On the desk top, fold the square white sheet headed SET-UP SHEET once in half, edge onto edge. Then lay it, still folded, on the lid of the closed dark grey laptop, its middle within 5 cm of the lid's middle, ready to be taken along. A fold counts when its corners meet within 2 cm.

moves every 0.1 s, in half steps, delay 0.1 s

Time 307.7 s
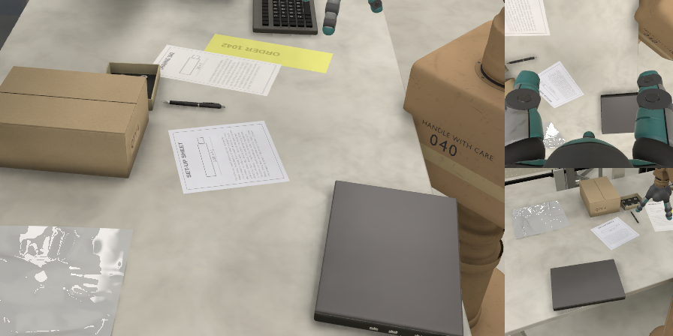C539 R549659566500600500569500428133t500420620i570540620m430540620e647565580

hold
R489512493500504500500
R471530482500510500500
R450548471500516500500
R437560464500522500500
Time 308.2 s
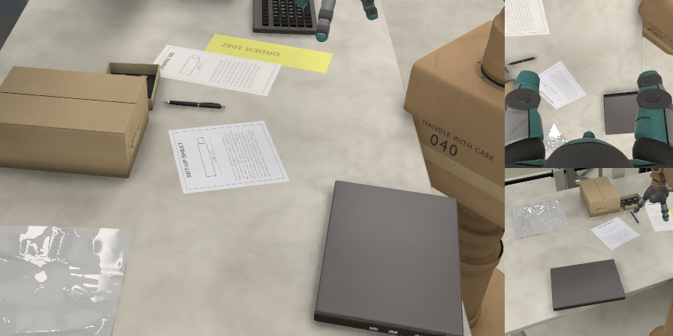C539 R545663563500600500566500425133t500420620i570540620m430540620e643565580

R433566462500524500500
R431568460500524500500
R431570460500524500500
R431568460500524500500
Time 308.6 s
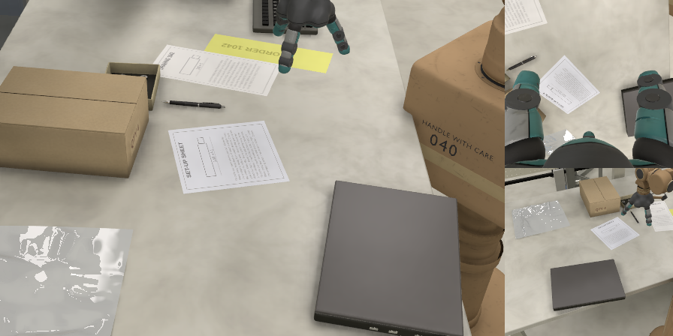C539 R530679554501600500551500414133t500420620i570540620m430540620e618572574

R431568460498524502500
R433568460498524502500
R433566460500522500500
R435564462500522500500
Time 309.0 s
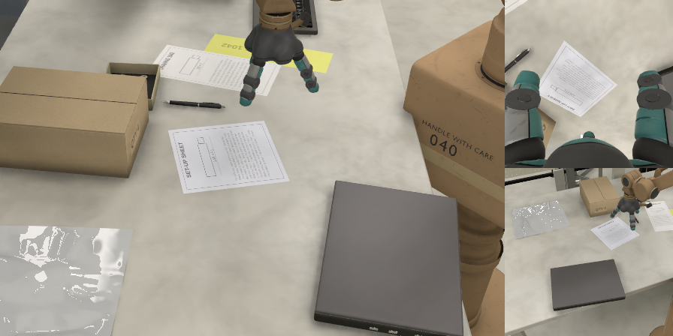C539 R516693546501600500535500406133t500420620i570540620m430540620e600582568

R442558466500520502500
R452550471500518502500
R469532482500512500500
R486514493
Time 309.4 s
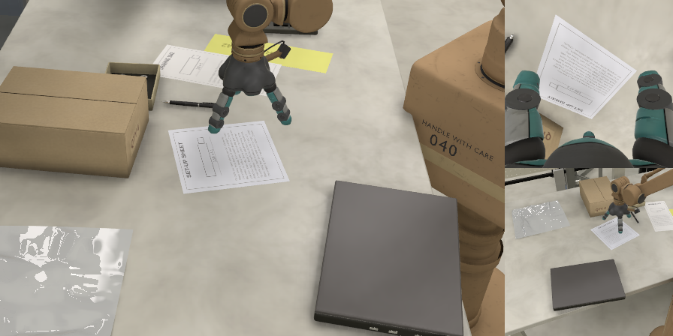C539 R506703540500600500524500403133t500420620i570540620m430540620e590590564

hold
hold
hold
Ri499500500m501500500
Ri502501498m498501498
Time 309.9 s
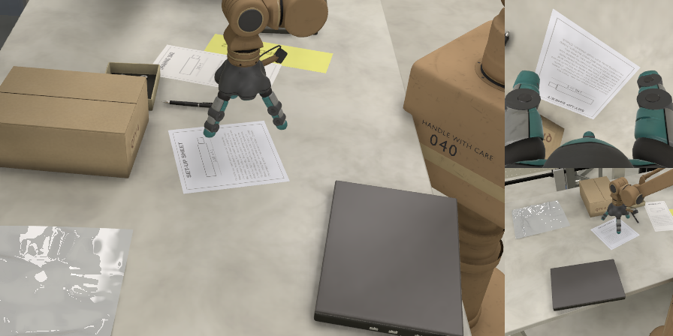C539 R505704539500600500523500403133t500420620i570540620m430540620e588592563

hold
Ri500500499m500500499
Ri498499500m502499500
Ri496498501m504498501
Ri496498501m504498501
Ri496498501m504498501
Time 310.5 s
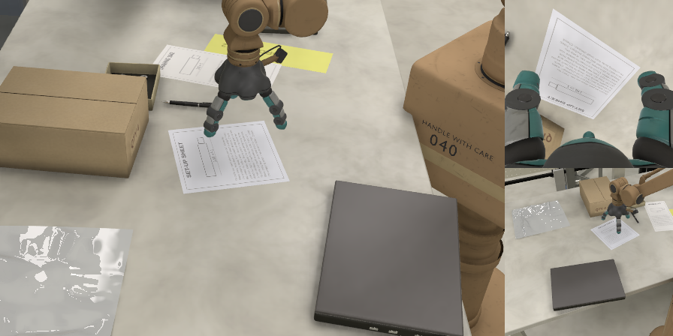C539 R505704540500600500523500403133t500420620i568539619m432539619e588592563

Ri496498501m504498501
Ri496498500m504498500
Ri496498500m504498500
Ri496498500m504498500
Ri496497500m504497500
R498502498i496498500m504498500
R489522493
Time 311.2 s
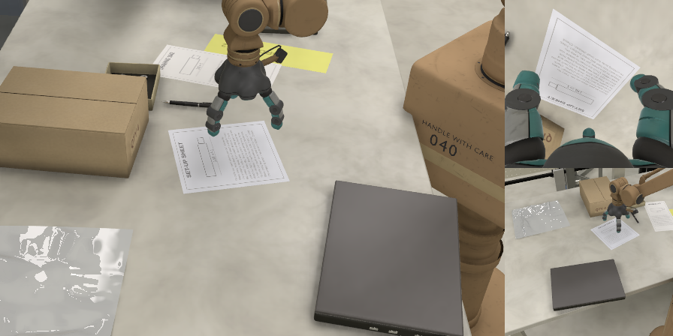C539 R505704540500600500523500403126t500420620i561535620m440535620e588592563

R481548487
R473570484
R471578482
R479574485
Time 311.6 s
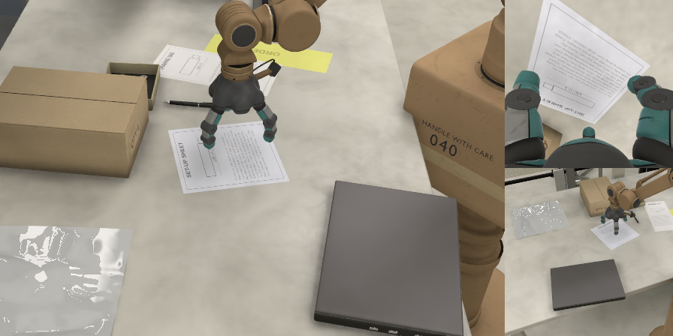C539 R502713537500600500523500403122t500420620i558533620m442533620e583599561

R489564493
R496548498
R500532500
R500516500
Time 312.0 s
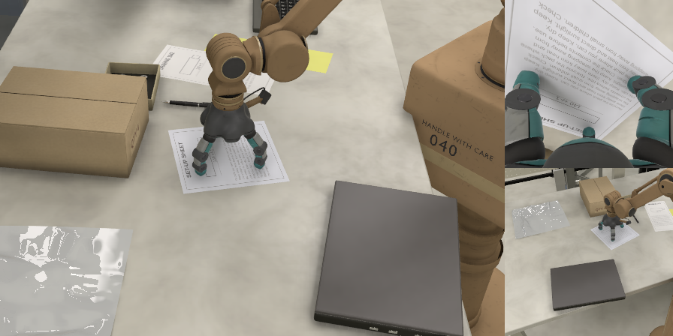C539 R499726535500600500523500403122t500420620i558534620m442534619e576610559

hold
Ri499499500m502499500
Rm503498501
Ri498499501m504498501
R500512500m505497502
R500510500i497498502m506496502
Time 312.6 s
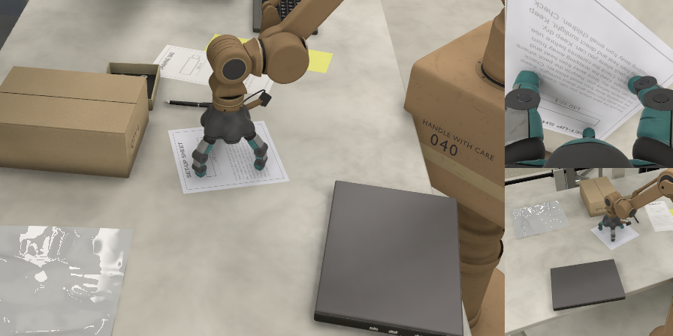C539 R499727535500600499523499403123t500419619i558533619m441534619e576610559

Ri497498503m507496503
hold
R498510500
hold
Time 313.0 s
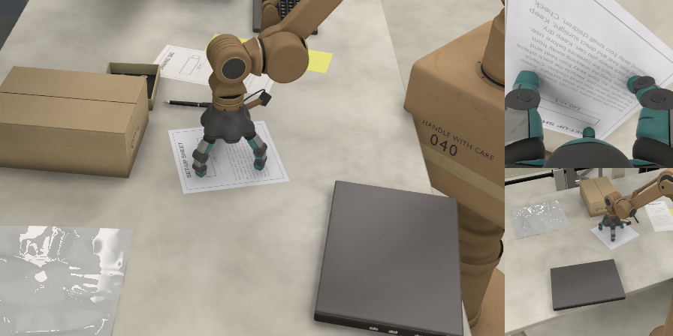C539 R499726535501600499523498403122t500419619i557533620m442534620e576610559

Rt500503500i500500498m500500499
Rt500507501i502501497m500500498
Rt500508501i505503496m499501497
Rt500511501i503502496
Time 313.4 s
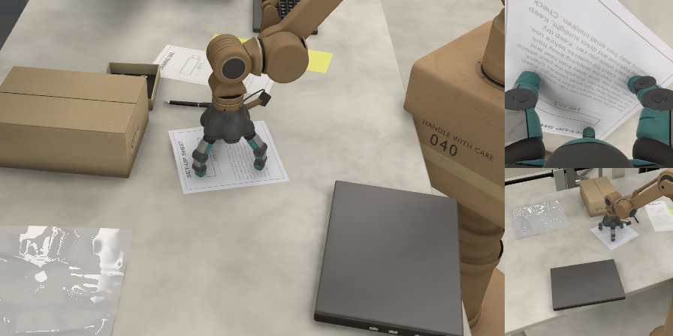C539 R499727535500600499523499403121t500423619i559534619m442534619e576610559

Rt500513501i502501498m501499500
R500508498502500500500t500515500i499500500
Rt500518500i498499502m502499502
Rt500520499m502499503
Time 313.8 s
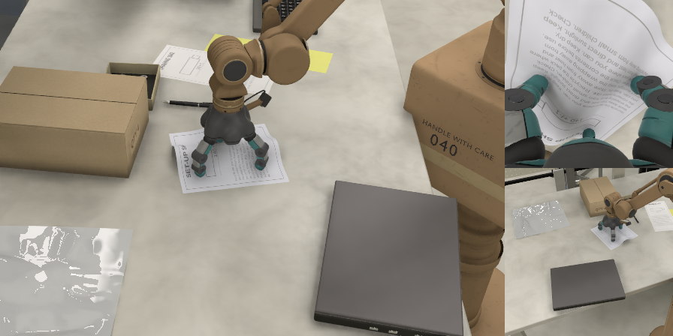C539 R499727535499600500523501403116t500433620i560535617m441534618e576610558

Rt500512499i498499503
R500508500t500506500i498499502m503498503
Rt500498500m504498503
Rt500495501m505497503
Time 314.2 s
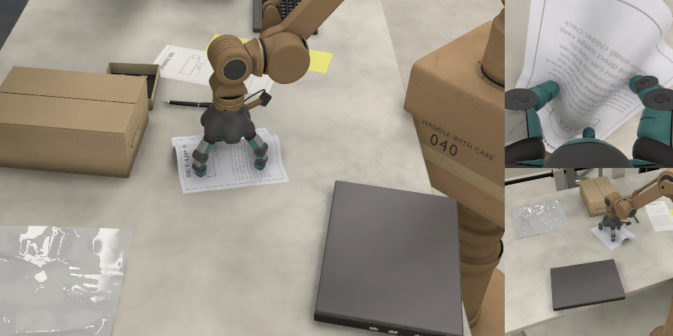C539 R499726535499600499523500403106t500446619i559534619m442534620e576609559

R500510498m505497502
Rm505497500
Rt500514500m504498499
Rt500526497m501499498
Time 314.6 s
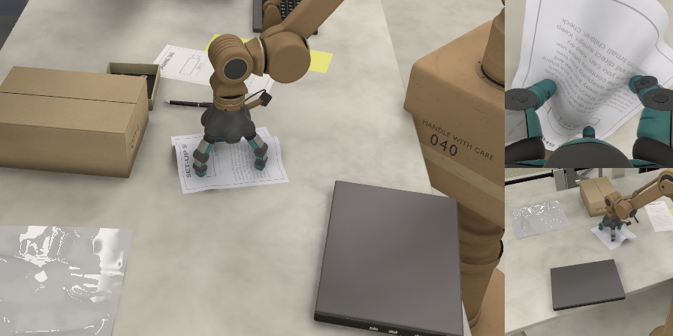C539 R499726535499600499523500403107t500442620i559534619m442533620e576609559

hold
hold
Ri497498501m500500501
Ri496497501
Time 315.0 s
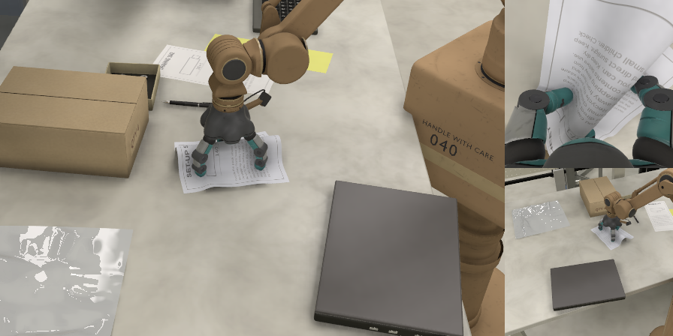C539 R499727535500600500523500403092t500466617i559534619m442534619e576610559

Rt500502500m502499502
Ri498499501m503498503
Rm504498503
Rm505497503
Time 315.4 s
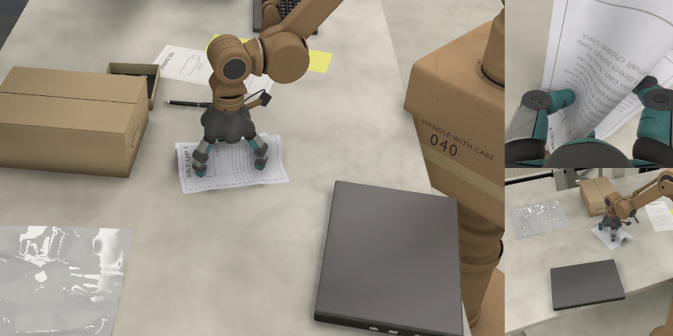C539 R499726535500600499523499403091t500468617i559534619m442534620e576610559

Rm505497502
Rm506497500
Rm504498499
Rt500512499i497498500m502499498
Rt500508501i496497500m501499498
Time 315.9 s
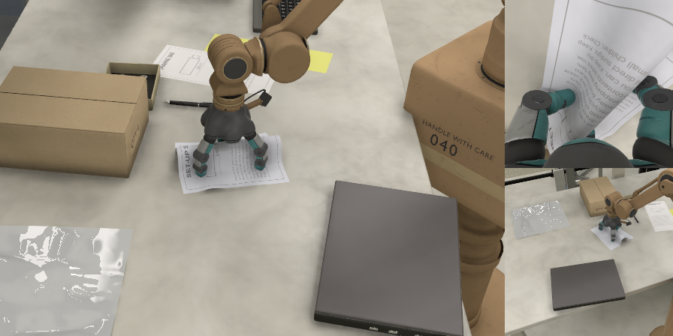C539 R499726535500600499523499403090t500468617i559534619m442533620e576609559

Rt500505502i494497501m502499498
Rt500499502i493496501m502499500
Rt500497503i493496502m501499501
Rt500494504i497498501
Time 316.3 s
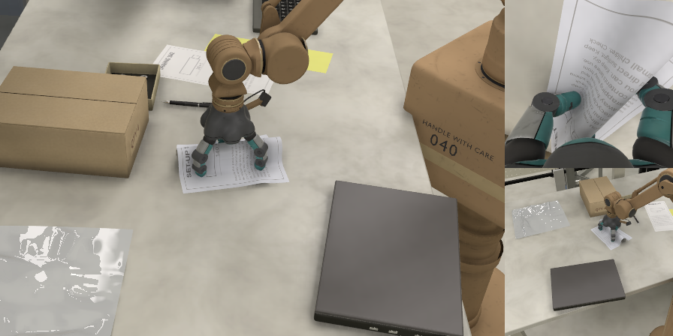C539 R499727535501600500523500403085t500476618i559534619m442533618e576610559

Rt500492506i498499501
Rt500489506i499500501
Rt500486506
Rt500484505
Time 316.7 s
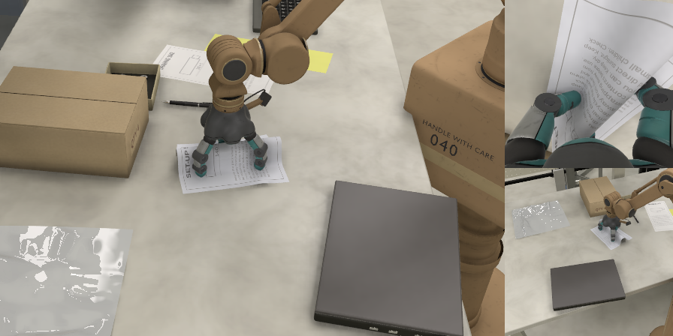C539 R499726535500600501523501403084t500477620i558533619m442533619e576610558

Rt500482504
Rt500481504
Rt500481503
Rt500484502
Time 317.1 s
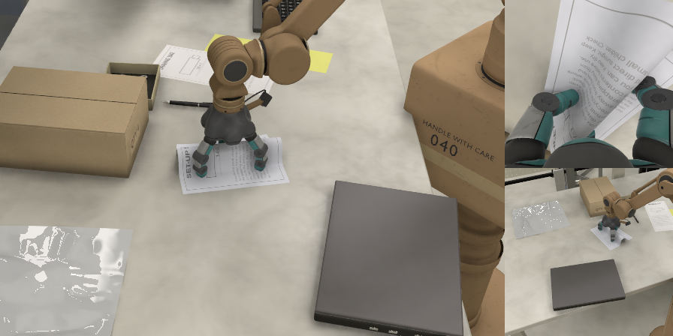C539 R499726535500600501523501403087t500472620i558533620m443533619e576609558

Rt500489502
Rt500495502
Rt500504502i499499499
R498510504t500510501
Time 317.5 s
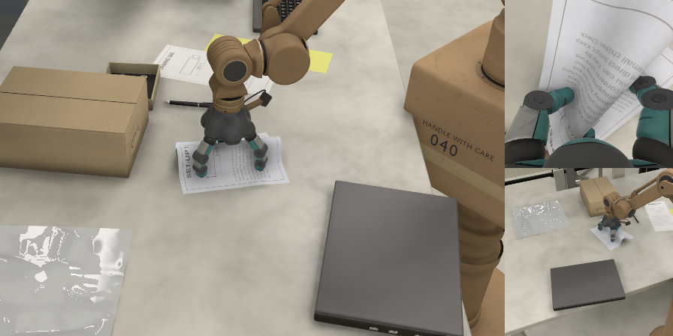C539 R499726535500600501523501403090t500467620i558534620m443533619e576610558

R498500502t500512501
R500492498t500514499
R500492498t500511497
Rt500500498
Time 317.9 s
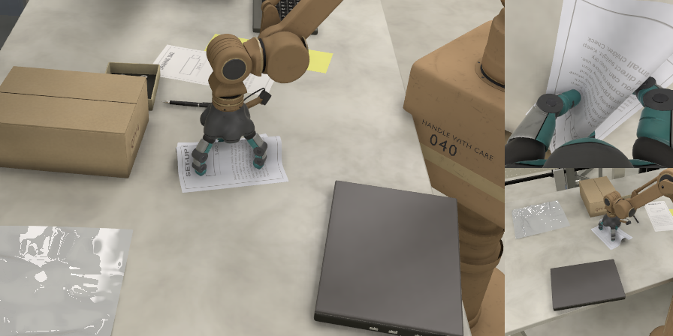C539 R498726535500600501523501403082t500478621i557533619m443533619e577609558

Rt500494500i500500501
R500500500t500491501
hold
Rt500507500
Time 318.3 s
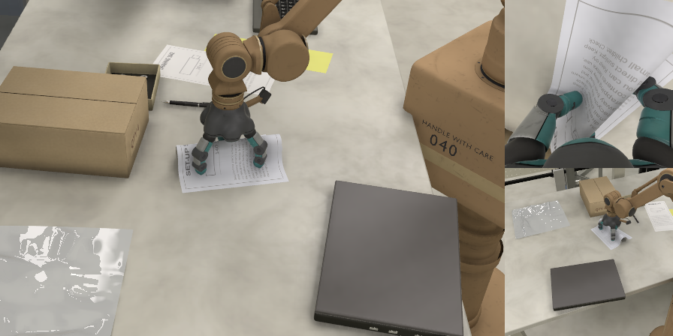C539 R499725535500600500523500403083t500476620i557533620m443533619e577609559

hold
hold
hold
hold
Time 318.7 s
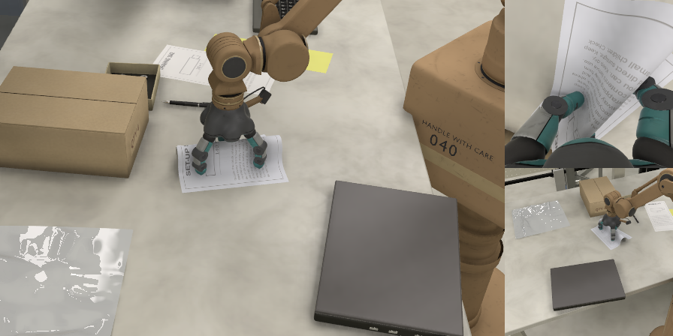C539 R499725535500600500523500403079t500483620i557533620m443533619e577609559

hold
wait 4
R500492500498500500500
R500488500
R502490500498500500500
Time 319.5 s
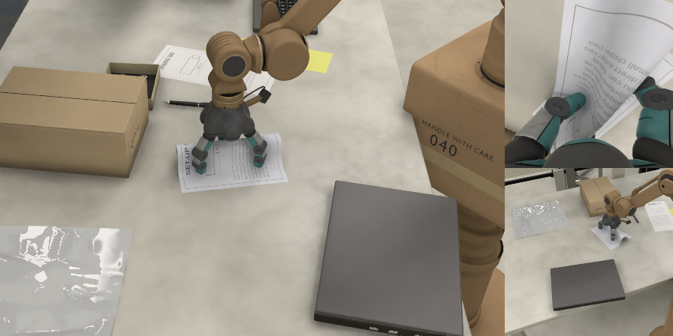C539 R498724535500600500523500403078t500484620i557533620m443533619e577608559

hold
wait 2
Ri484491501m515491501
Ri489493503m510494503
Ri493496504m506496504
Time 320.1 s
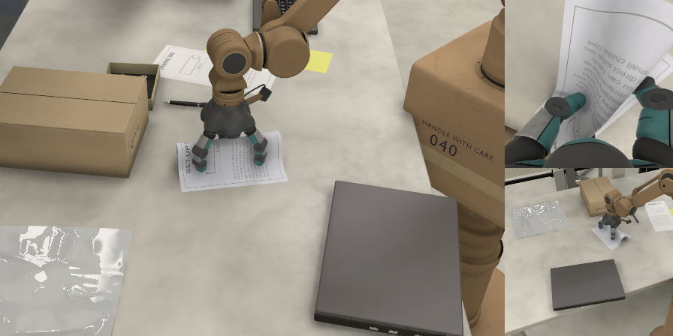C539 R499723535500600499523499403076t500484620i556532620m444532619e577607559

Ri493496503m507496503
Ri492495502m507496503
Ri489494501m509495502
Ri489494500m510494501
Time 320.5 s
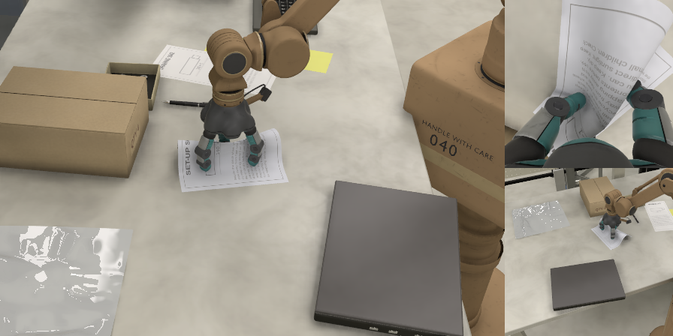C539 R499723535500600499523499403058t500484620i544525624m455526624e577607559

Ri489494500m511494500
Ri489494499m511493499
Ri489494499m511493499
Ri489493498m511494499
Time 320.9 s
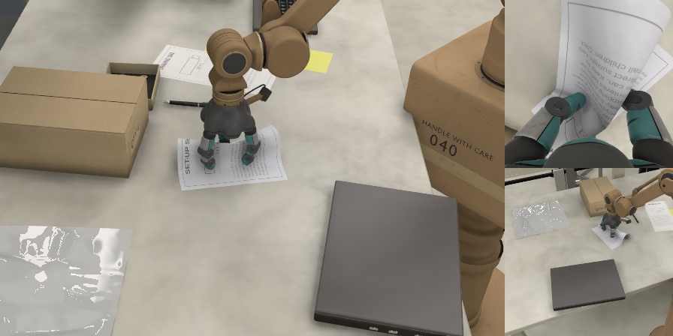C539 R499723535500600499523499403042t500484620i533519624m465520624e577607559

Ri489493497m511494498
Ri491495497m511494497
hold
hold
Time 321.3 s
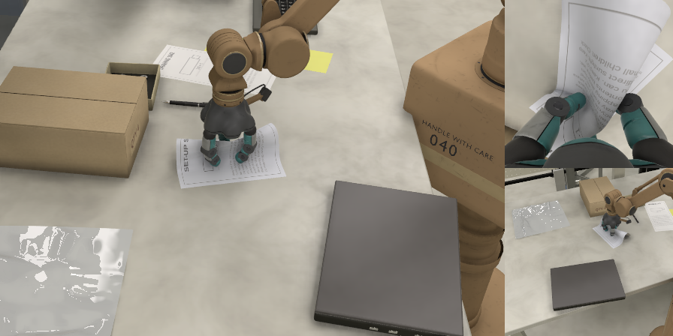C539 R499723535500600499523499403027t500484620i523513622m475514623e577607559

Ri498499499
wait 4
Rt500497500
Rt500488500
Rt500487501
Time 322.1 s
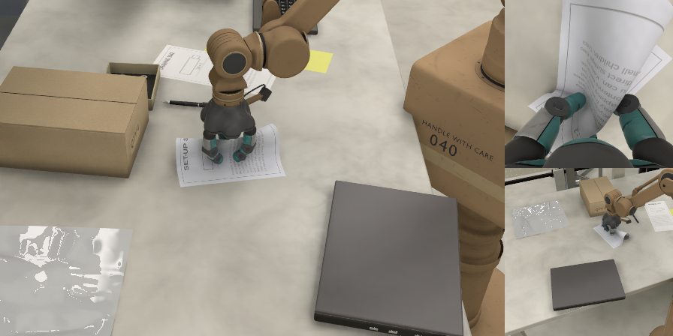C539 R499723535500600499523499403021t500484620i520512621m480512621e577607559

Rt500472507
Rt500464506
Rt500464503
Rt500464495
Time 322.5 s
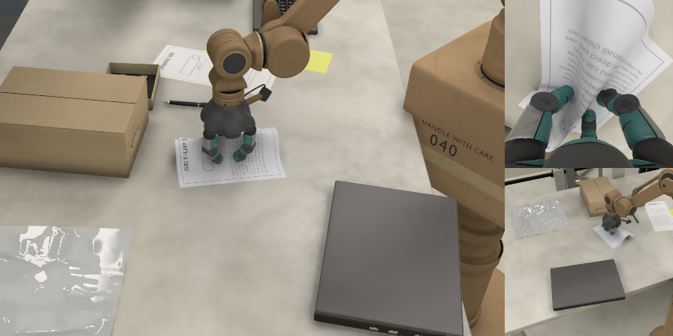C539 R499723535500600499523499403037t500459626i520511621m480512621e577607559

Rt500471492
hold
hold
R502476496
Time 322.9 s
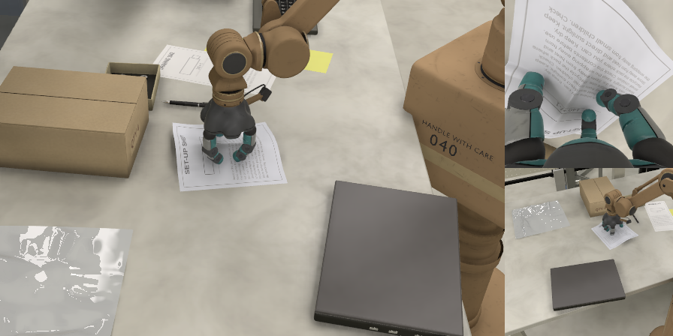C539 R499723535500600499523499403062t500422621i520511621m480511621e577607559

R501454492
R503444488502500500500
R503450490
R501468492
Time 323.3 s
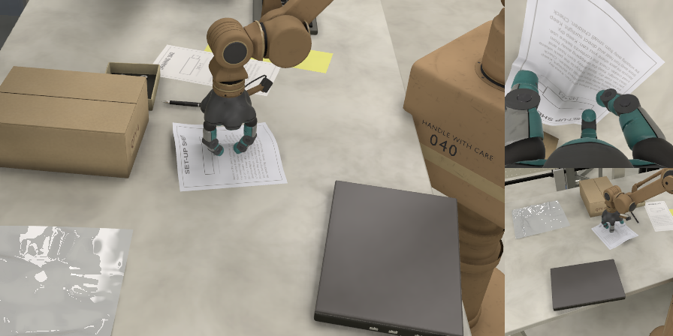C539 R499716534500600500523500403064t500418619i520511621m480511621e580603559

hold
R500498500
hold
Rt500503500i493496498m505497499
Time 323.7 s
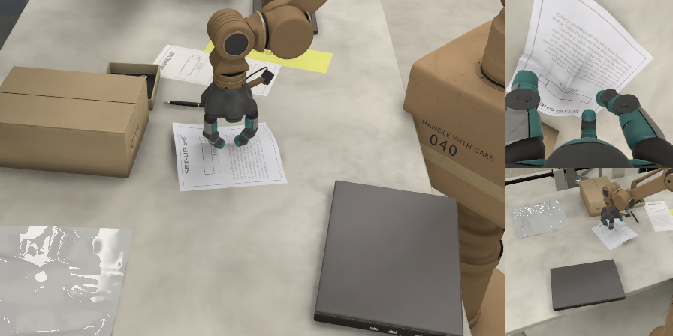C539 R499712533500600500523500403064t500418619i520511621m480511621e582601559

Rt500504500m507496499
Rt500505500i493496498m507496498
Rt500509501i493496498m507496498
Rt500508501i493496498m507496498
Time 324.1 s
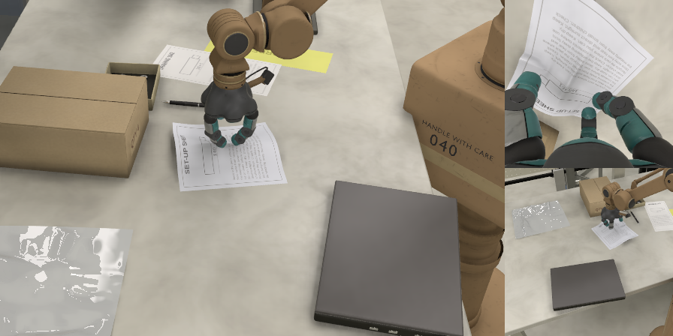C539 R499712533500600500523500403053t500423619i514508619m486508620e582601559

Ri493496497m507496497
Rt500503500i493496497m507496497
Ri493496497
Ri495497498
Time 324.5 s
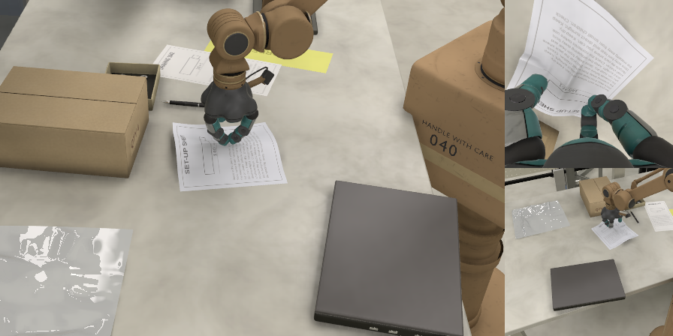C539 R499712533500600500523500403039t500430620i508505618m491505619e582601559

Ri498499499m502499499
Ri502501501m501499500
Ri503501502
Ri501501501m501500500
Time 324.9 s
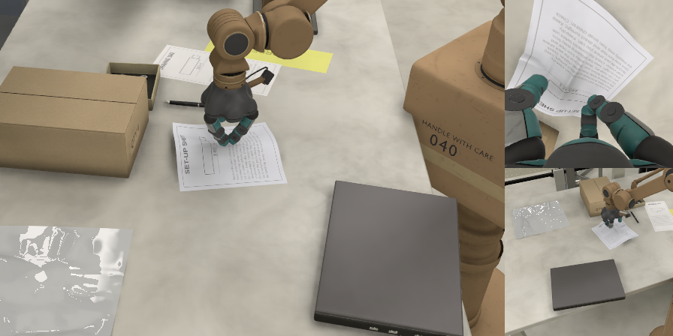C539 R499712533500600500523500403040t500430620i509505619m490506620e582601559

R504500502m499501501
R524510504500502500500i501501501
R547520507500504500500
R567530512500508500500
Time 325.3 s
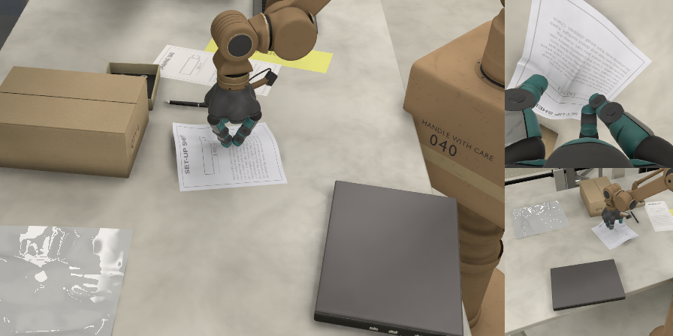C539 R502714533500600500522500402042t500430620i511506620m489506621e582600559

R573536513500508500500
R559544510500506500500
R536548506
R516542501500502498500
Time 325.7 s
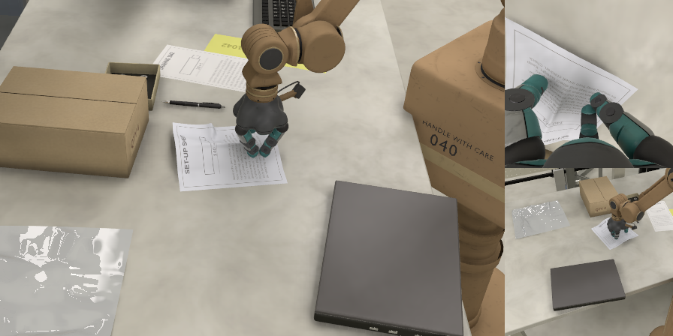C539 R515722536499600500517500402043t500430620i512507621m489506621e585598559

R506530500
R502514500
Ri499500500
R498510500
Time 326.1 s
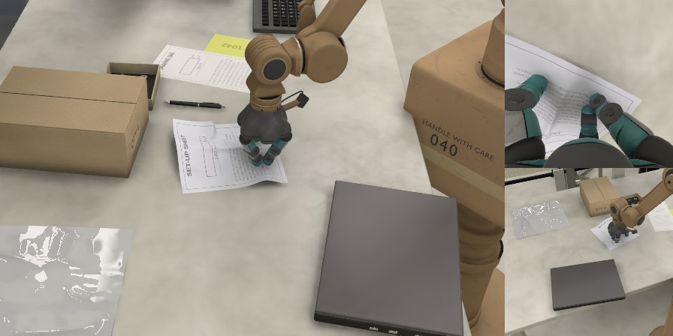C539 R516726536500600499517499401042t500430620i510506620m489506621e582601558

Ri499499499m501500500
Ri497498498m501499499
Ri496498498m502499499
Ri494496496m503499499
Rt500505500i498499499m504497497
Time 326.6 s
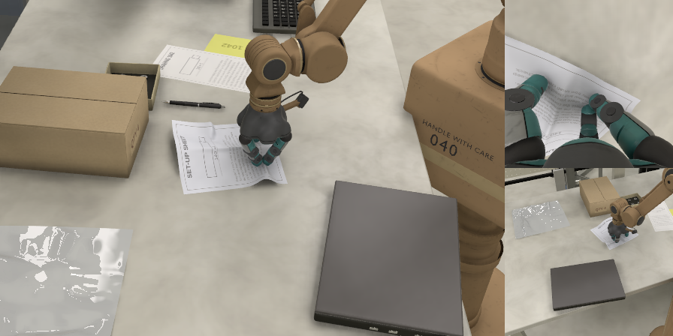C539 R516726535500600499517499401041t500430620i510506620m490506620e582601558

Rt500526500i501501501m506497496
Ri504502502m506497496
Rm505497497
Rt500517498m499500500
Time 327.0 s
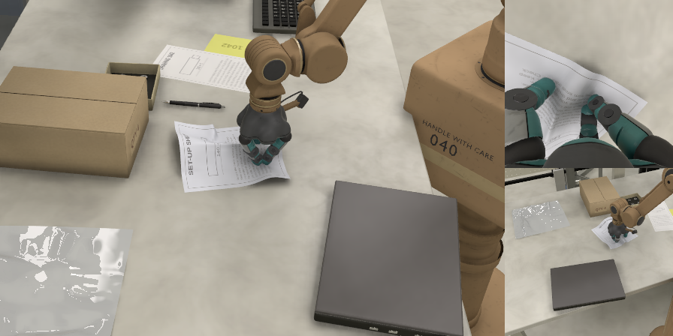C539 R516726536500600500517500401028t500447620i509505620m492505619e582601558

Rt500520496m498501502
R500508498t500521495m497502502
Rt500506499
Rt500494502i503502502m496502503
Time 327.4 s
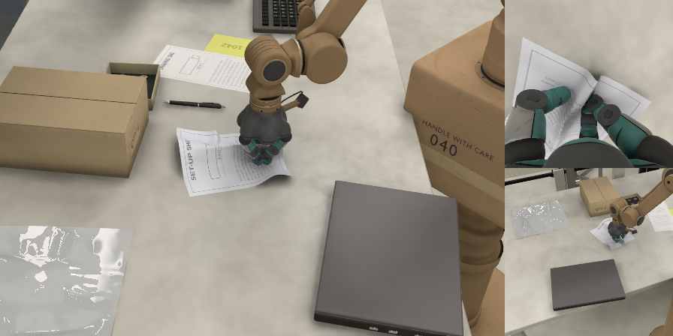C539 R516726536500600500517500401015t500465618i508505619m492505619e582601558

Rt500489503
Rt500491502
Ri504502502m495503503
Ri503502502m497502502
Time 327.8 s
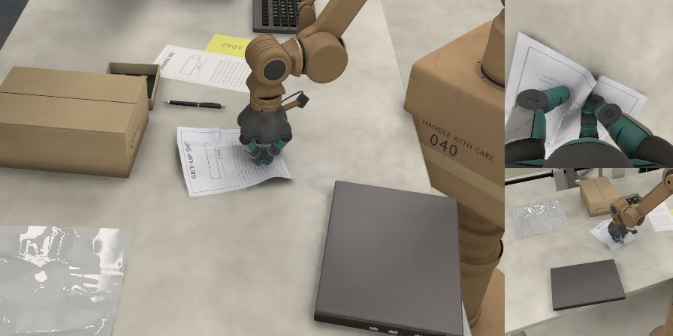C539 R516726536500600500517500401019t500460619i509505619m491505619e582601558

hold
hold
hold
R498500500
R498492500
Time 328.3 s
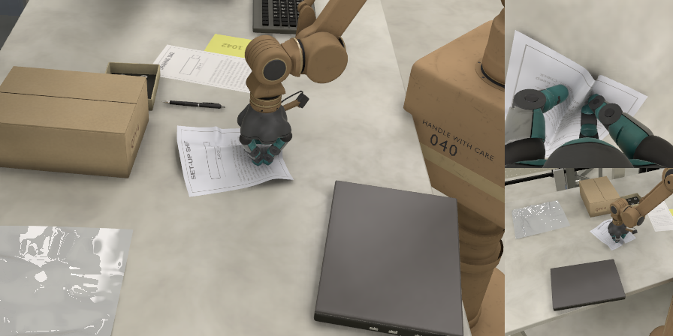C539 R516726536500600500517500401021t500458619i509505620m491505620e582601558

Rt500499500m498501501
R500494500
hold
hold
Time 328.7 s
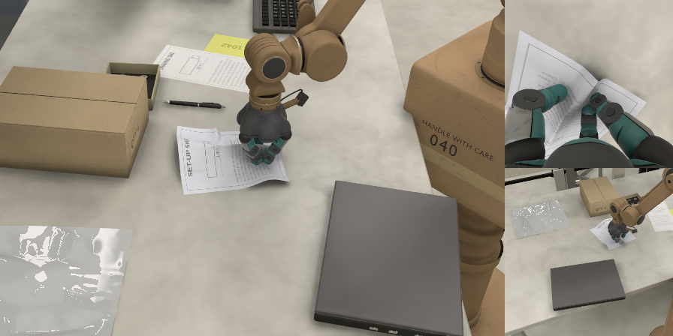C539 R516725536500600500517500401026t500457619i512507621m489506621e583600558

Rt500509500
Rt500516501
Rt500516501
Rt500513500
hold
